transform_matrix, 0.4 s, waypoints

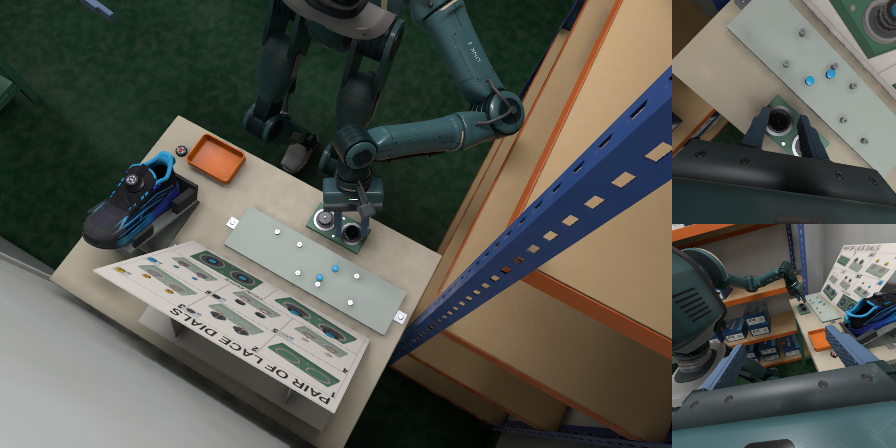R 325 -237 247, 6 97 -22, 100 -6 2, 110. L 465 343 54, 35 21 -91, 52 -86 0, 39. Base. Camera 778 473 1015, -30 -16 -94, -50 87 1
right matrix: -0.006 0.998 0.063 0.325 0.220 -0.061 0.974 -0.237 0.975 0.020 -0.220 0.247; gripper: 0.110
left matrix: 0.778 0.518 0.355 0.465 0.474 -0.855 0.210 0.343 0.412 0.004 -0.911 0.054; gripper: 0.039
base: 0.000 0.000 0.000

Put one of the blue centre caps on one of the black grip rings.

left matrix: 0.840 0.200 0.505 0.567 0.167 -0.980 0.109 0.335 0.517 -0.007 -0.856 0.060; gripper: 0.027
